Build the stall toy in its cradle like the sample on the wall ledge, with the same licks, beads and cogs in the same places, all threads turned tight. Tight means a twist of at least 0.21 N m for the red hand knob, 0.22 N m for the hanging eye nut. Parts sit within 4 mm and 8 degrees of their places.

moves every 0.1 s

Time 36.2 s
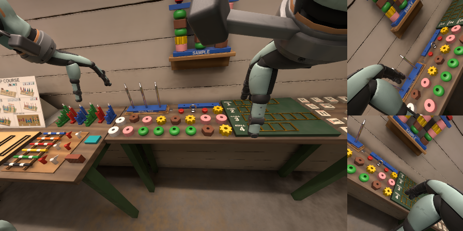C539 R526533288500600500537500593081t513490603i518589604m503590605e586494235 L436534327500600500463500407081t513510603i518411604m503410605e376534275 E522524

R501499498 L500498498
R500497498 L500496498
R500492497e498493497 L500491497e500492497
R500486497501500500500e497485494 L500485496501500500500e498483494
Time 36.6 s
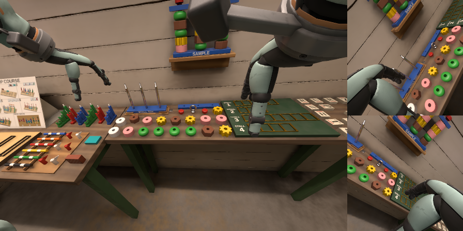C538 R526533289500600500537500593081t513490603i518589604m503590605e586495235 L436533327500600500463500407081t513510603i518411604m503410605e376534275 E522524

R500480496e497479493 L500480495e497475491
R500477496e496477493 L500477495e498469489
R500474497e495476493 L500474497e499465488
R501474499e495476493 L501474499e500464488
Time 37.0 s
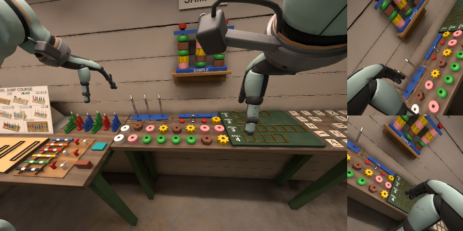C535 R529534294500600500537500593081t513490603i518589604m503590605e587496237 L439535334500600501463501407081t513510603i518411604m503410605e379533278 E522524

R502477500e496478494 L501477500e499466488
R501479500e497479495 L501479499e499469488
R501479499e497480495 L500478499e500469489
R501480498e497480496 L500479498e500469489
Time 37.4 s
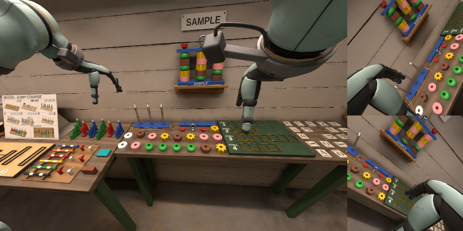C533 R531536300500600500537500593081t513490603i518589604m503590605e587497240 L442537340500600500463500407081t513510603i518411604m503410605e381529279 E522524

R501479498e497479496 L501479498e500467488
R501479499e497478496 L501478498e501465487
R501479499e496478496 L501478499e502465487
R501480499e497480497 L501479499e502466488
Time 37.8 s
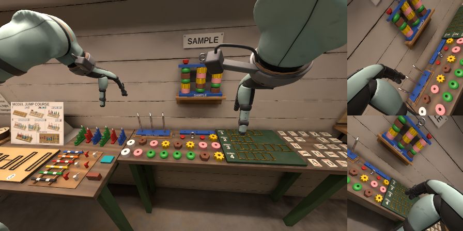C531 R534538306500600500538500593081t513490603i518589604m503590605e588499243 L444539345500600501462501407081t513510603i518411604m503410605e384526279 E522524

R501480499e497480497 L501480499e503467489
R501479499e497480497 L501479499e503467489
R501479499e497480497 L501479499e503468490
R501479499e497479497 L500479499e504467491
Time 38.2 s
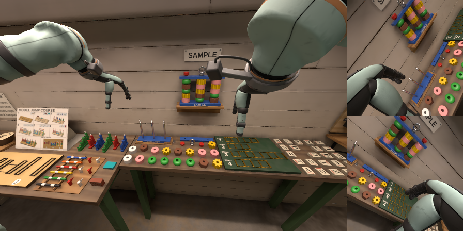C529 R536540310500600500538500593081t513490603i518589604m503590605e589500245 L446541350500600501462500407081t513510603i518411604m503410605e387521279 E522524

R501479499e497479497 L501479499e505467491
R501479499e497479497 L501479499e505468492
R501480499e497480498 L501479499e505470493
R501481500e497480498 L501480499e505471494
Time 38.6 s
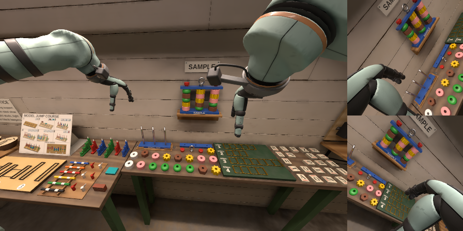C527 R537541314500600500538500593081t513490603i518589604m503590605e589501247 L448542354500600501462500407081t513510603i518411604m503410605e391517279 E522524

R501484500e498481499 L501483499500500500500e504474495
R501488499e499484500 L501488499e502478497
R501494499500500500500e500491501 L501494499e502487498
hold
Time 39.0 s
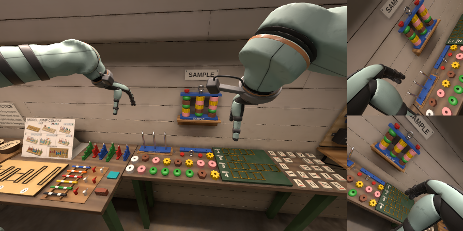C526 R538545317500600500538500593081t513490603i518589604m503590605e589501249 L449545356500600500462500407081t513510603i518411604m503410605e393514279 E522524

hold
hold
hold
hold
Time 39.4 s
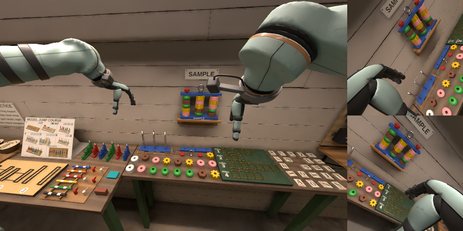C527 R538544317500600500538500593081t513490603i518589604m503590605e589501249 L449545356500600500462500407081t513510603i518411604m503410605e393514279 E522524

B503502502
B509507507
B518515513
R499500504499500500500 B527522519
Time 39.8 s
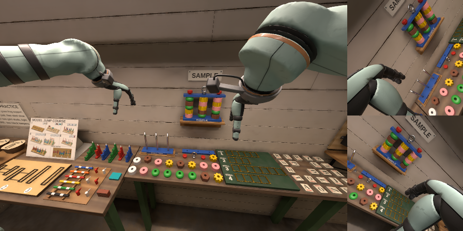C526 R538544317500600501538499593081t513490603i518589604m503590605e589501250 L449544357499600501462501407081t513510603i518411604m503410605e393514281 E522524

R497500508 B534528525
B540533529
B545538533
B548541535
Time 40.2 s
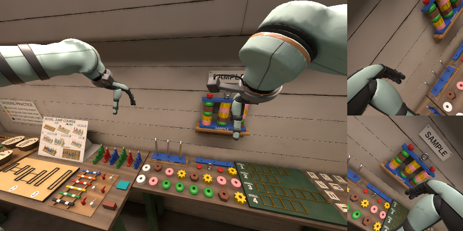C527 R538544317500600500538501593081t513490603i518589604m503590605e590501244 L449545356500600500462500407081t513510603i518411604m503410605e394514277 E522524

B550542536
B549541536
B547540535
B544537533
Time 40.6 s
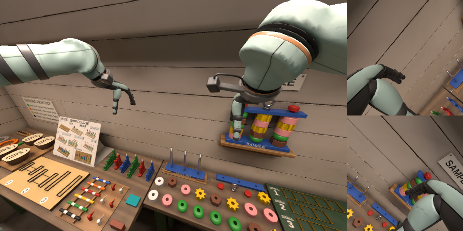C527 R538544316500600499538501593081t513490603i518589604m503590605e590501243 L449545356500600500462500407081t513510603i518411604m503410605e394514276 E522524

B539532529
B532527524
B525521518
B517513512
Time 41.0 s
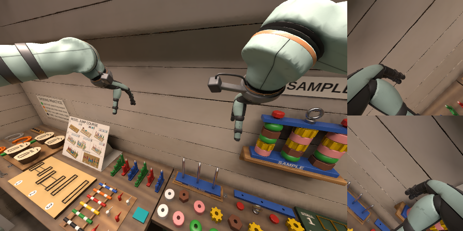C527 R539544315500600499538501593081t513490603i518589604m503590605e591500244 L449545355500600500462500407081t513510603i518411604m503410605e394514276 E522524

B508506505
hold
hold
hold
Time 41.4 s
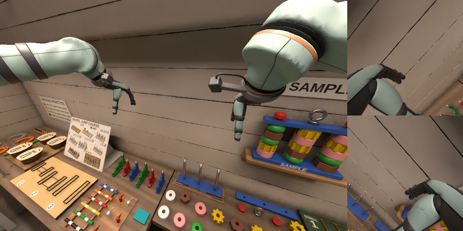C526 R538544316500600500538500593081t513490603i518589604m503590605e589501248 L449544356500600501462501407081t513510603i518411604m503410605e392514279 E522524

hold
hold
hold
hold
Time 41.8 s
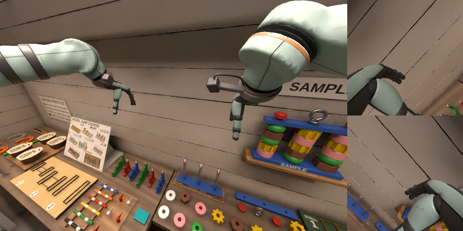C527 R538544317500600499538501593081t513490603i518589604m503590605e589501248 L449545356500600500462500407081t513510603i518411604m503410605e393514279 E522524

hold
hold
E499501
E485511
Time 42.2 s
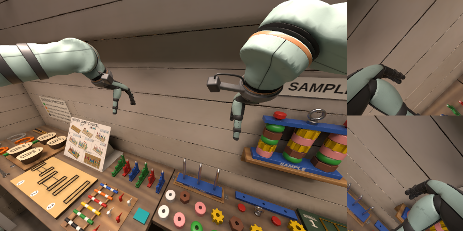C527 R538544317500600500537500593081t513490603i518589604m503590605e589501249 L448545356500600501463500407081t513510603i518411604m503410605e392514279 E522524

E458532
E427556
E408571
E409570
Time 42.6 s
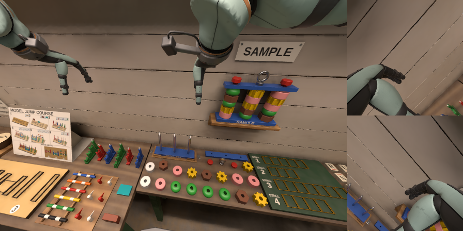C540 R509538326500600499508501600081t513490603i518589604m503590605e578495276 L412540337500600500492500400081t513510603i518411604m503410605e382509246 E505538

E432552
hold
hold
hold
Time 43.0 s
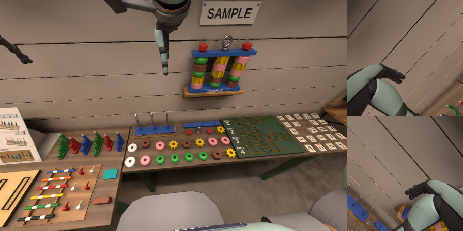C548 R492535327500600500490500600081t513490603i518589604m503590605e568492291 L394536321500600500510500400081t513510603i518411604m503410605e380506226 E494546

hold
hold
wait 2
R501500499
R500503498498500502500
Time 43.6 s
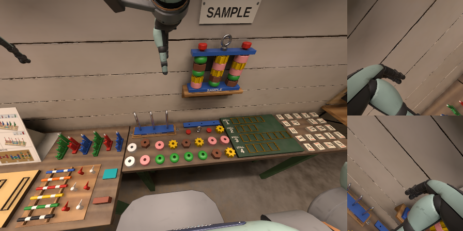C548 R491536327500600500490500599081t513490603i518589604m503590605e568492291 L394536320500600500510500401081t513510603i518411604m503410605e380506226 E494546

R498508496495501504500
R495514495491501506500
R493520492487502509500
R491525489484503512500e505519516
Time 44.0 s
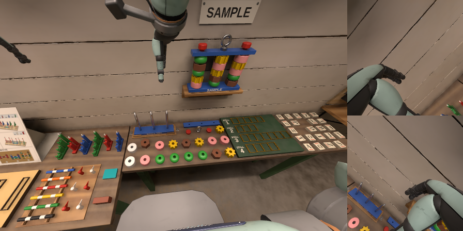C548 R488542325491599487491513599081t513490603i518589604m503590605e569497296 L394536320500600500510500401081t513510603i518411604m503410605e380506226 E494546

R489528486480504514500e507523517
R488529482476507516500e508529520
R487528479472509518500e511536522
R487526476467512520500e513543522
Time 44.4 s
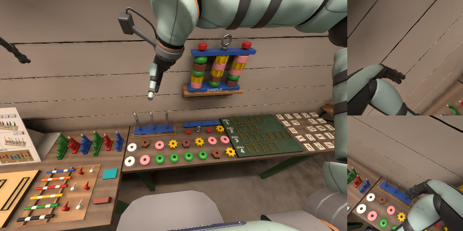C548 R482555317466583456494545589081t513490603i518589604m503590605e572509304 L394536320500600500510500401081t513510603i518411604m503410605e380506226 E494546

R487522475463515520500e515548520
R488516475459517520500e516552517
R489510478454520520500e519557513
R492504482450523519500
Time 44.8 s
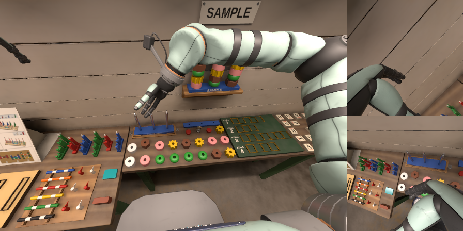C548 R474561306433532433493587549081t513490603i518589604m503590605e579531311 L394537320500600500510500401081t513510603i518411604m503410605e380506226 E494546

R497499490445525517500
R503495499441526516500
R509495509438527514500
R516498519435526512500
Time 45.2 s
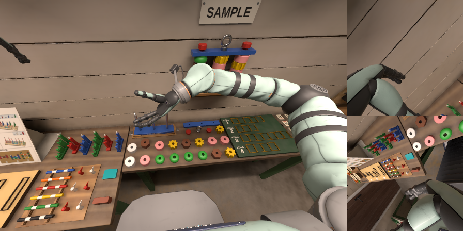C548 R474558307411467468475593472081t513490603i518589604m503590605e590558309 L394536320500600500510500401081t513510603i518411604m503410605e380506226 E494546

R523504527432525512500e526567470
R531512533430524512500e526566461
R538523535429523512500e525559453
R544533534429522513500e524551447
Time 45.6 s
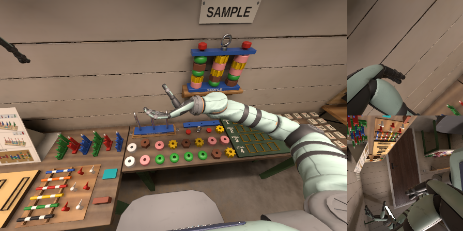C548 R486563323421460546443523421081t513490603i518589604m503590605e601584293 L394536320500600500510500401081t513510603i518411604m503410605e380506226 E494546

R549543529430521514500e522544442
R553552522432520515500e520537438
R555558513434519517500
R555562502436519518500
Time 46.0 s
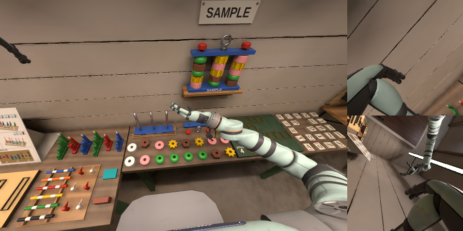C548 R509587335444517581429440463081t513490603i518589604m503590605e610600267 L394536320500600500510500401081t513510603i518411604m503410605e380506226 E494546

R554562492439520517500
R551560482444520517500
R548556474448520517500 L500499499
R544551468452521516500
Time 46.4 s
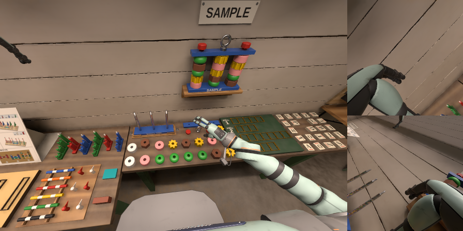C548 R532615327454567558449426544081t513490603i518589604m503590605e616602241 L394537321500600500510500401081t513510603i518411604m503410605e380506226 E494546

R539545463456520514500e505491449
R534538461460519513500e505486456
R530532461465518511500
R525526463470516509500
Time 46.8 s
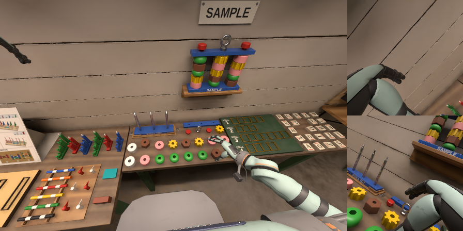C548 R547634310450583525481461590081t513490603i518589604m503590605e618597221 L393536321500600500510500401081t513510603i518411604m503410605e380506227 E494546

R521520467474514508500
R517515471478512507500
R513511476483510505500
R509507482488507503500
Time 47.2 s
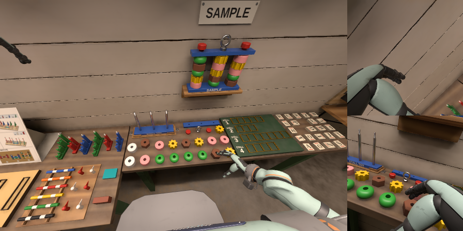C548 R554641297444582507502493600081t513490603i518589604m503590605e618591211 L393537321500600500510500401081t513510603i518411604m503410605e380506227 E494546

R505503489493504501500
R502501495496502500500
hold
R500499500500500500500
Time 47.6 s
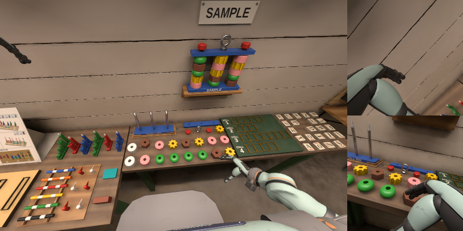C548 R556642293443582503506500600081t513490603i518589604m503590605e618589209 L394537321500600500510500401081t513510603i518411604m503410605e380506227 E494546

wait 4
R500498500
hold
hold
hold
R504500510t500505501i500495501m500494500e502503508
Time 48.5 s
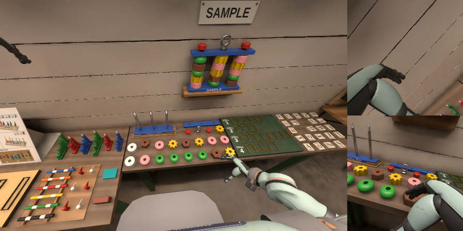C548 R556642294443582504506500600081t513490603i518589604m503589605e618589209 L394537321500600500510500401081t513510603i518411604m503410605e380506227 E494546

R507501521t500511501i500489501m500489500
R510503530500499500500t500511501i500487501m500488500
R512504537t500503500i500499500m500501500
R512505538500499500500t500510500i500496500m500498500
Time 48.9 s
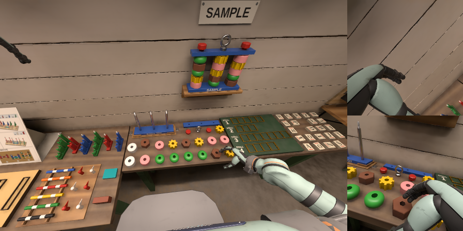C548 R560644308443582503505500600067t513500605i518579606m503581605e622590221 L393536321500600500510500401081t513510603i518411604m503410605e380506227 E494546

R510506535t500504500m500495500
R508505526i500497500m500495500
R506504517t500501500i500501500m500499500
R503501508t500509500i500495500m500498500
